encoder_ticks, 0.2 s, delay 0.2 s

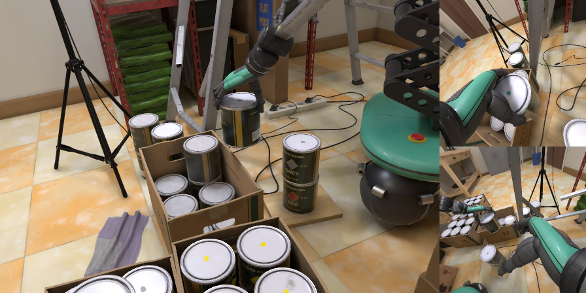R joints 27 34 -25 120 63 -55 26, 466 -11 542, -33 68 -65, 93 37 -8, 96, tips 15 -12 123, 21 106 124, 4 106 125, -13 107 122, -28 104 102. L joints 70 75 -86 102 24 -19 68, 535 321 398, -1 -14 -99, -100 10 -1, 96, tips 15 4 124, 21 -115 117, 4 -115 119, -13 -110 119, -27 -108 100. Torso joints 15. Camera 235 1125 791, 37 -77 -52, -92 -39 -8
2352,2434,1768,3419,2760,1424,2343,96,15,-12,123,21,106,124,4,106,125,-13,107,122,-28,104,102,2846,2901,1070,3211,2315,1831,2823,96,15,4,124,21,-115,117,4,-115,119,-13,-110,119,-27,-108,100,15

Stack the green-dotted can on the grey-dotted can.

2350,2434,1768,3419,2761,1425,2342,96,15,-12,123,21,106,124,4,106,125,-13,107,122,-28,104,102,2694,2929,1135,3374,2062,1740,3002,89,15,-30,124,21,-100,122,4,-102,121,-11,-104,120,-28,-110,98,15
